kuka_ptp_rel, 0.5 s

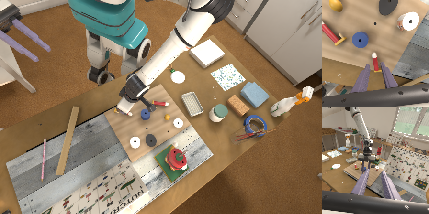R joints 122 39 -130 114 16 22 81, 427 44 337, 6 91 -40, 100 -6 0, 40. L joints -49 130 9 113 -56 32 108, 372 304 77, -1 -26 -97, 100 -5 0, 36. Torso joints 358. Base. Camera 635 518 801, -43 -9 -90, -43 90 11

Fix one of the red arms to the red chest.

R: PTP_REL {A1 0.02, A2 0.01, A3 0.00, A4 0.05, A5 0.00, A6 -0.05, A7 0.00}
L: PTP_REL {A1 -8.94, A2 2.71, A3 2.29, A4 -2.37, A5 -0.72, A6 -6.39, A7 0.76}
L: GRIP(0.0)
